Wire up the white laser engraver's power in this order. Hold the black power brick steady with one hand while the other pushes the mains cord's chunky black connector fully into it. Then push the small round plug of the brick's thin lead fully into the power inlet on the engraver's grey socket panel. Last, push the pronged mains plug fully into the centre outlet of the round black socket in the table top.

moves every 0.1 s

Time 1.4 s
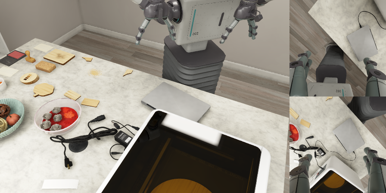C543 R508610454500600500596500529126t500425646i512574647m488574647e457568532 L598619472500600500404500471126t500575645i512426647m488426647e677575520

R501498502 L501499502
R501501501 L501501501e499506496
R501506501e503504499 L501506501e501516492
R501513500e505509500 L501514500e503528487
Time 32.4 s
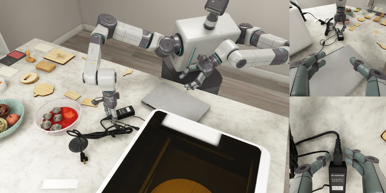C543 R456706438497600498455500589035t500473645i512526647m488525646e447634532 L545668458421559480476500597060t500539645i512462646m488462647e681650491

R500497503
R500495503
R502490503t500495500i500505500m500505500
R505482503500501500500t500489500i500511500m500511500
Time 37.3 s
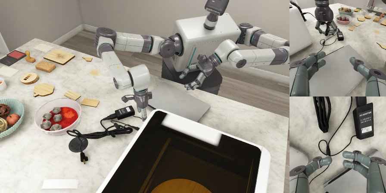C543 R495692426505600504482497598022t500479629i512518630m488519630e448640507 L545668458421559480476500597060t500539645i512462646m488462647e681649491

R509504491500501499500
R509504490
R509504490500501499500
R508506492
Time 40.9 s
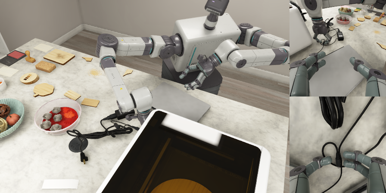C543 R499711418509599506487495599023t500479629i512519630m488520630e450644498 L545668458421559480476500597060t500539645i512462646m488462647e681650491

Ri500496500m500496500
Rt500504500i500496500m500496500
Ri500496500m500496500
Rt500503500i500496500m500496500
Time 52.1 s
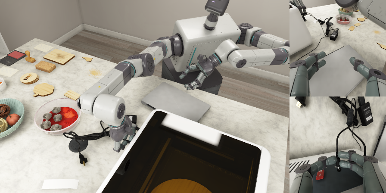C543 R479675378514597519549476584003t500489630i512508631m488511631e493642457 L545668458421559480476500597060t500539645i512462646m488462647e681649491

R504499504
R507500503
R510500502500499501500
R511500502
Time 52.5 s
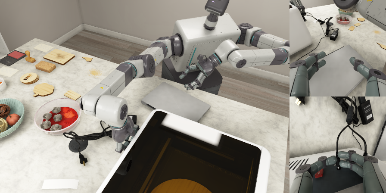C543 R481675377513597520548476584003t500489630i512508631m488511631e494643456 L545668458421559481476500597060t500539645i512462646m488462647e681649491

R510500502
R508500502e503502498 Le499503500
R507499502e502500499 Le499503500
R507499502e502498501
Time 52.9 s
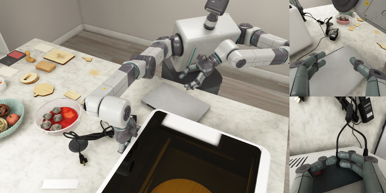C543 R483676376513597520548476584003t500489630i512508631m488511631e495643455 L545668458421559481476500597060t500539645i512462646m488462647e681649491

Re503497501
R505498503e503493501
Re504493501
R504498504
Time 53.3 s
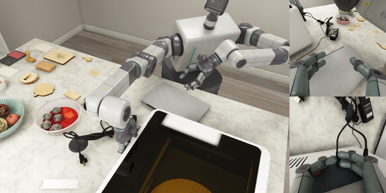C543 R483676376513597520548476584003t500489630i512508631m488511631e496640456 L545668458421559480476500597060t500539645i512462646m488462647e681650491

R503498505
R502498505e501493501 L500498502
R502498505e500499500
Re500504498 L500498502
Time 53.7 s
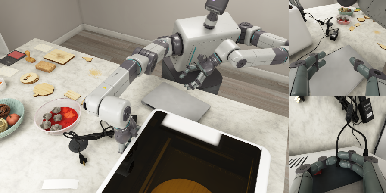C543 R483675376513597520548476585003t500489630i512508632m488511631e496636457 L545668458421559480476500597060t500539645i512462646m488462647e681649492

hold
hold
hold
R502499505
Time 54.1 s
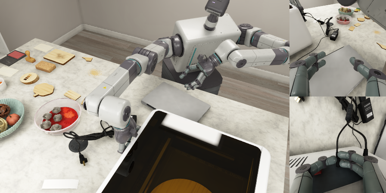C543 R483676376513597520548476585003t500489630i512508632m488511631e496636457 L545668458421559480476500597060t500539645i512462646m488462647e681650491

hold
L501499501
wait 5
Rt500512491i500490494m500491495
Rt500504498i500497499m500497499
Rt500499500i500501500m500501500
Rt500498500i500502500
Rt500498500i500503500m500503500
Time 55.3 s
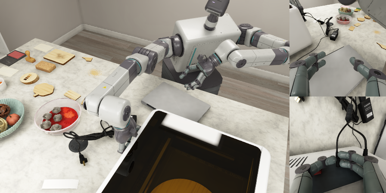C543 R483675376513597520548476584005t500488631i512509632m488511631e496636457 L545668458421559481476500597060t500539645i512462646m488462647e681650491

Rt500497500i500503500m500503500
Rt500494500i500507500m500506500
Rt500494499i500507499
Rt500497499m500503499
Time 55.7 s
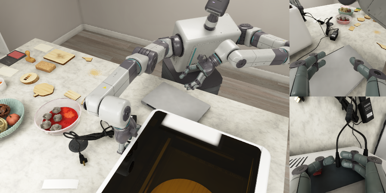C543 R483676376513597520548476584016t500482630i512515631m488516631e496636457 L545668458421559481476500597060t500539645i512462646m488462647e681650491

hold
Ri500501500
hold
R502498504
Rm500500501
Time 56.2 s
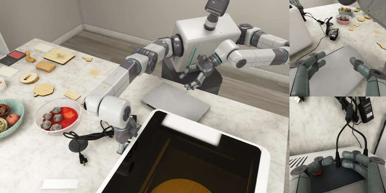C543 R483676376513597520548476584018t500481630i512517631m488517630e496637457 L545668458421559481476500597060t500539645i512462646m488462647e681650491

R501499504
hold
R500499505
R499495505499500500500e502499500
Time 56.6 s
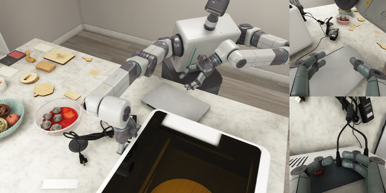C543 R482675376513597520548476584018t500481630i512517631m488517631e495639456 L545668458421559480476500597060t500539645i512462646m488462647e681650491

R495493506498500501500t500497500i500503500m500503500e501491502
R490488507496498502500t500496500i500504500m500504500
R485488509494495503500t500498500i500503500
R476487510492490505500t500494500i500507500m500507500
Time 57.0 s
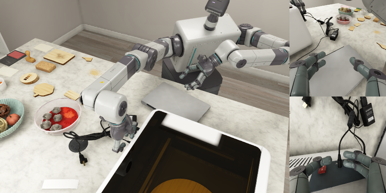C543 R478672376510598515546481587025t500478630i512520631m488520631e496630460 L545668458421559481476500597060t500539645i512462646m488462647e681650491

R470489511490485506500t500489500i500511500m500511500e489471520
R467492509489481507500t500486505i500515506m500515506e481479521
R469494506489478507500t500485511i500517514m500518514e478487520
R473496503491477507500t500482515i500514513m500515513e480495516
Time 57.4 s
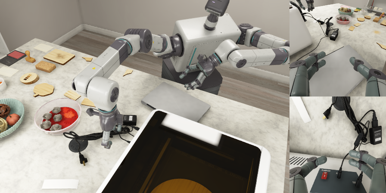C543 R465669379500600502523498597056t500464635i512537638m488537638e489618471 L545668458421559480476500597060t500539645i512462646m488462647e681650491

R476498502492477507500t500481510i500516508m500516508e479499514
R479498502492477507500t500484504i500516503m500515503e478501515
R481498503493479506500t500490501e481502513
R486498502495485504500e488504507
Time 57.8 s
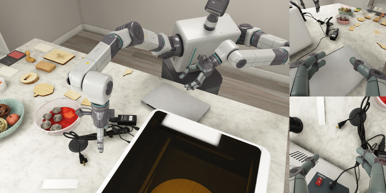C543 R455670379492599490491509599096t500443646i512556646m488556647e480617478 L545668458421559481476500597060t500539645i512462646m488462647e681650491

R491496501496490503500t500498500
R497499502498495502500m500501500
hold
hold
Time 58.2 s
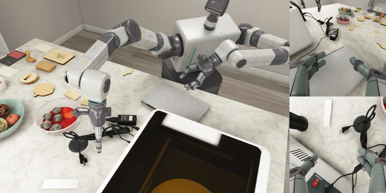C543 R453669379490598486481512597099t500441646i512558646m488557647e478617481 L545668458421559481476500597060t500539645i512462646m488462647e681650491

hold
Rm500501500
Rt500497501i500503501m500503501
Rt500492501i500509501m500509501
Rt500490501i500513501m500511501
Rt500491500i500512499m500511499
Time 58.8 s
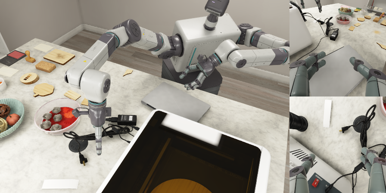C543 R453669379490598486481512597120t500432647i512570647m488568648e478617481 L545668458421559481476500597060t500539645i512462646m488462647e681650491

Rt500492499i500507499m500507499
Rm500504499
Rt500497499i500501500
hold
Rt500503500i500496500m500496500
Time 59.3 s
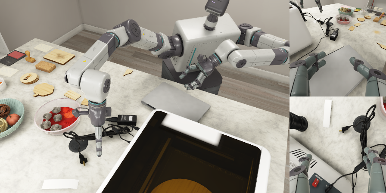C543 R453669379490598486481512597126t500425646i512574646m488573647e478617481 L545668458421559481476500597060t500539645i512462646m488462647e681650491

R499499502499497501500t500509500i500490500m500491500
R498501503498494502500t500512500i500488500m500488500
R495503503496489503500t500510500i500488500m500489500
R493504503495485504500t500508500i500488500m500489500
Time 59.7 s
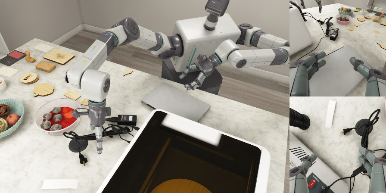C543 R451671379489598481470515594104t500438646i512559647m488559647e476616483 L545668458421559481476500597060t500539645i512462646m488462647e681650491

R492506503494482504500t500506500i500488500m500489500
R492506503494481505500t500505500i500488500m500489500
R492507503494481505500t500506500i500488500m500489500
R492506503494482505500t500507500i500488500m500488500
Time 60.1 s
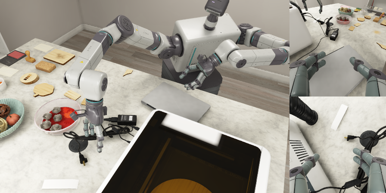C543 R448674379488595472448518584085t500445646i512546647m488548647e469617490 L545668458421559481476500597060t500539645i512462646m488462647e681650491

R492506503493481505500t500509500i500488500m500488500
R492506503493481505500t500509500i500489500m500488500
R492507503494481505500t500509500i500495500m500495500
R491507503494481505500t500509500i500496500m500495500
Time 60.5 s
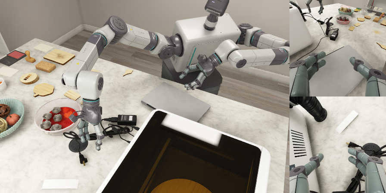C543 R444677379491591459424520562060t500457646i512534647m488535647e462621497 L545668458421559481476500597060t500539645i512462646m488462647e681650491

R491507503494481505500t500509500m500496500
R491507503493481505500i500499500m500499500
R492506503493481505500t500507499i500493499m500493499
R491506503494481505500t500503500i500499500m500499500
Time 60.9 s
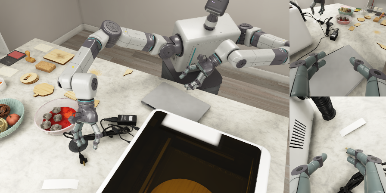C543 R441681380497586450409519537047t500466646i512529646m488530647e454629503 L545668458421559481476500597060t500539645i512462646m488462647e681650491

R491507503494481505500t500504499i500497499m500497499
R491507503494481505500t500502500i500502500m500502500
R491507503494481505500
R491507503493481505500
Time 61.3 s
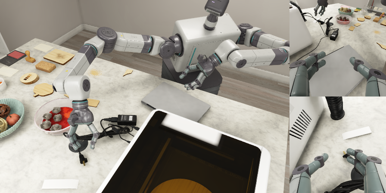C543 R437684380506582443402514510045t500468646i512530646m488531646e449639507 L545668458421559481476500597060t500539645i512462646m488462647e681650491

R491507503493481505500
R491506502493481506500
R491507502494481506500
R491508503494482505500
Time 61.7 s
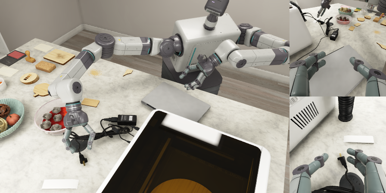C543 R433688380516577439402506483046t500468646i512531646m488531646e446648508 L545668458421559480476500597060t500539645i512462646m488462647e681650491

R492509506495483504500
R492510508495486504500
R494509509497491503500
R496507508498495501500
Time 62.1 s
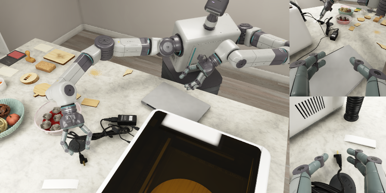C543 R430692382523575438406500466046t500468646i512531646m488531646e445652509 L545668458421559481476500597060t500539645i512462646m488462647e681650491

R499503506
hold
hold
R501499502
R500503503
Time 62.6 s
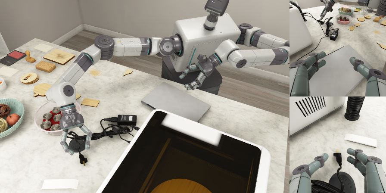C543 R430693383524575438406501465046t500468646i512531646m488531646e445652510 L545668458421559481476500597060t500539645i512462646m488462647e681650491

R500508503499500500500
R500515503
R501520503498500500500
R501520503
